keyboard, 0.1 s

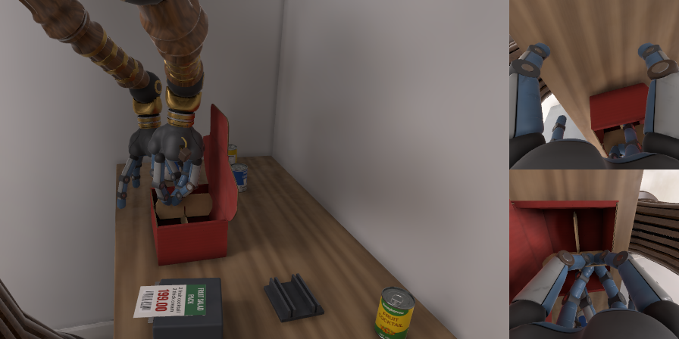R -174 415 832, -12 99 -6, -88 -8 47, 4, tips 0 -12 178, 12 0 177, 0 12 178, -12 0 177. L -242 468 977, 9 99 -8, 67 0 74, 195, tips 0 110 179, 110 0 179, 0 -110 179, -109 0 178. Base. Camera 532, 2 37 93, 100 -6 0

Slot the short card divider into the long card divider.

R> f5 x4 L> ring -1 1 0
